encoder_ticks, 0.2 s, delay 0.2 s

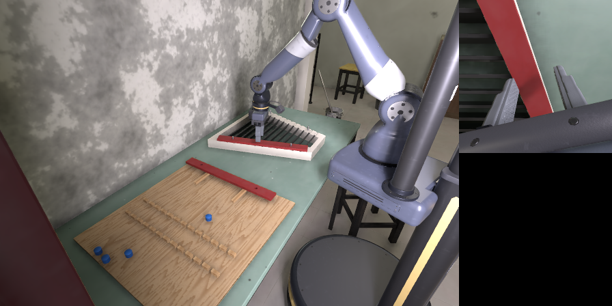R joints -24 47 89 0 44 -13, 480 184 88, 0 0 -100, -59 81 0, 48. Torso joints 529. Base. Camera -247 852 615, 70 -49 -53, -59 -81 -3
1780,2582,3062,2052,2546,1902,48,529,0,0,2048

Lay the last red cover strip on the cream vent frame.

1661,2585,3022,2049,2584,2101,50,529,0,0,2048
